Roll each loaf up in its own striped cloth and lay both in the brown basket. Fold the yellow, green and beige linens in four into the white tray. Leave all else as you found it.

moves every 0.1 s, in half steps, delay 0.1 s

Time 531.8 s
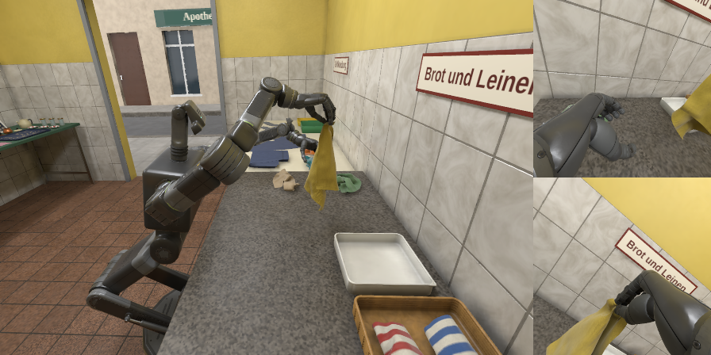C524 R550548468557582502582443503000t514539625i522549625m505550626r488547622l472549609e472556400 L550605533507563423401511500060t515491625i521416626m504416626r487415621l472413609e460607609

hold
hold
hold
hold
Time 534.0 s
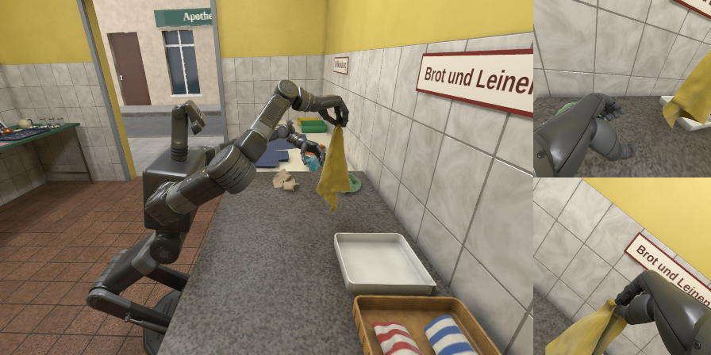C524 R561550469556582513580443519000t514539625i522549625m505550626r488547622l472549609e477563399 L551608531506564423401511501060t515491625i521416626m504416626r487415621l472413609e461608608

R516512498500482500500 L497506494500502498500
R512512497500484500500 L497504492
R508512497500484498500 L499504492
R504512496500484498500 L499504494
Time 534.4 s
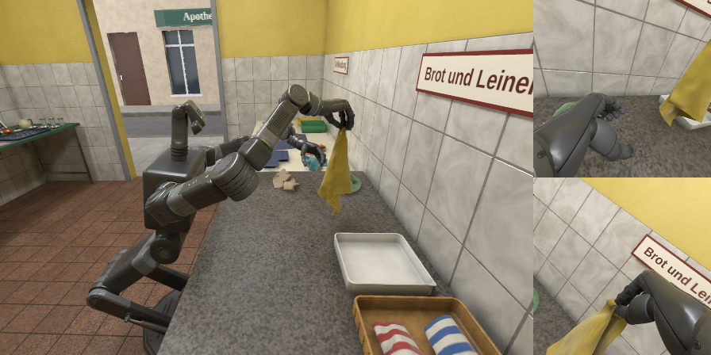C524 R565554469554582520577443529000t513539625i522549625m505550626r488547622l472549609e478567397 L551610530506564423401512502060t515491625i521416626m504416626r487415621l472413609e461609608

R500516496500484500500 L497506494502500500500
R496520496502484500500 L497506494
R495526493502484500500 L499504492
R493532493500484500500 L499504492
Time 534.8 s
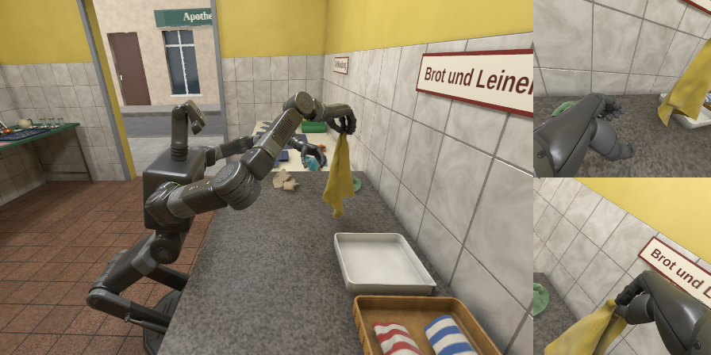C524 R565558468551582527572442538000t513539625i522549625m505550626r488547622l472549609e479572393 L551611529506564424401512502060t515491625i521416626m504416626r487415621l472413609e461610608

R491534493500484500500 L499506492500502500500
R489534493500482500500 L497506494
R487534493500484500500 L497504494
R479534494500488500500 L499504494
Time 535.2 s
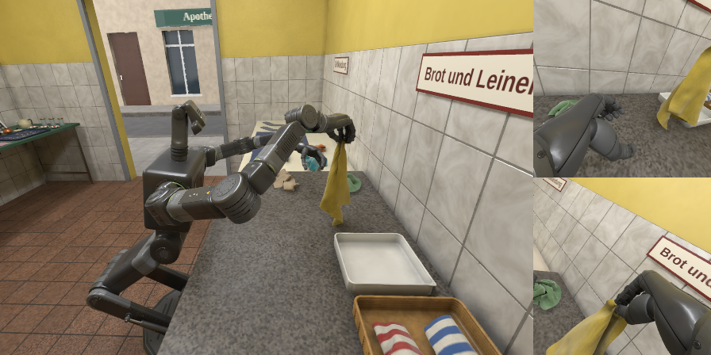C524 R563566467547582532567443547000t513539625i522549625m505550626r488547622l472549609e479579388 L551613528505564424401511503060t515491625i521416626m504416626r487415621l472413609e461610607

R471532493 L499504494502500500500
R464528494500496500500 L497504494
R460526496 L497504494
R458522495 L499506494
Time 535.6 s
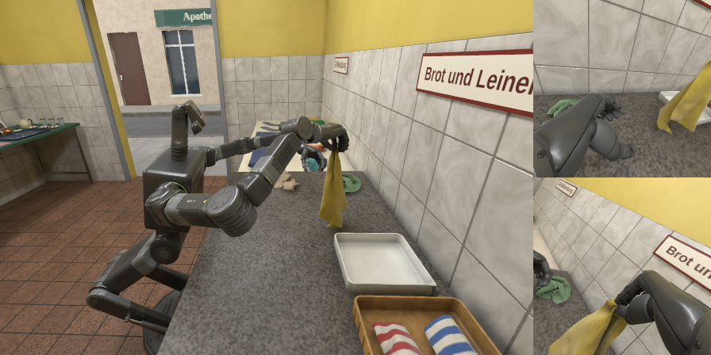C524 R556573466546582534566442549000t513539625i522549625m505550626r488547622l472549609e476583381 L551614527505565424401511503060t515491625i521416626m504416626r487415621l472413609e462611607

R456520497500498502500 L499506494500502498500
R454518497500496502500 L499506494
R454516497 L499504494
R454512495500498500500 L497504492
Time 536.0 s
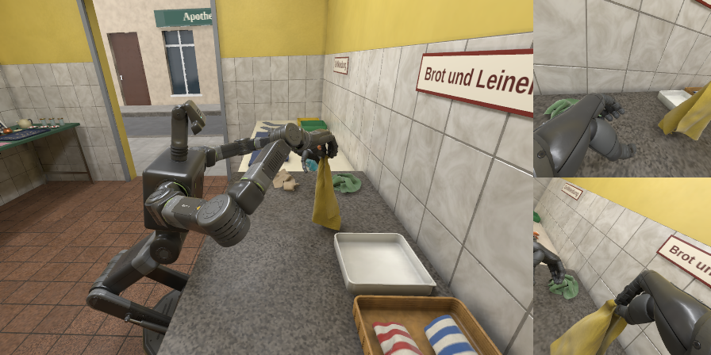C524 R547577466545582535565443550000t513539625i522549625m505550626r488547622l472549609e472585376 L551616525505565424401512504060t515491625i521416626m504416626r487415621l472413609e462611607

R454510497 L497504492502500500500e502496498
R456510497500498500500 L499506494e502496498
R460506498 L498502496e502500498
R468504498500498500500 L498504498500502500500e502502498
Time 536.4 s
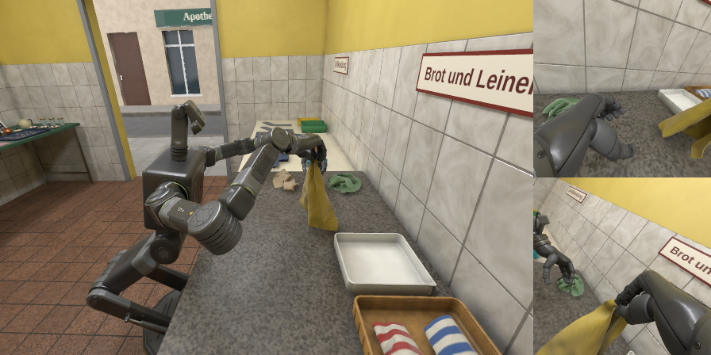C524 R538580465545582535565443550000t513539625i522549625m505550626r488547622l472549609e467586371 L551618524505566425401512504060t515491625i521416626m504416626r487415621l472413609e463611606

R476502499 L498502498
hold
R494498499
hold
